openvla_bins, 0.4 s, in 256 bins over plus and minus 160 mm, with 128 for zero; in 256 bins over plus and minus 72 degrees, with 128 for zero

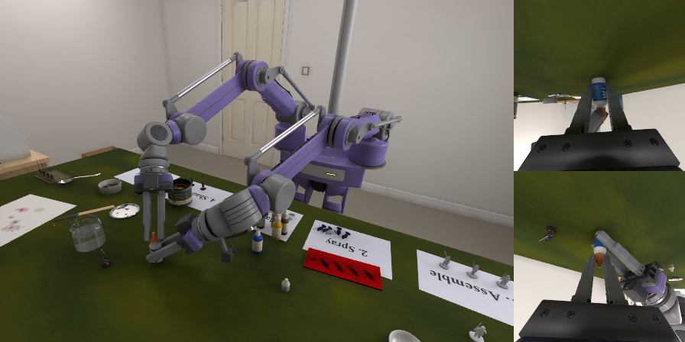R -233 144 547, 11 96 -26, 97 -5 22, 16. L -234 189 562, -84 45 29, -10 40 -91, 24. Camera 434, 5 -91 -41

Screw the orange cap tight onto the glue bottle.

129 128 128 127 161 143 0 128 128 128 128 128 128 0
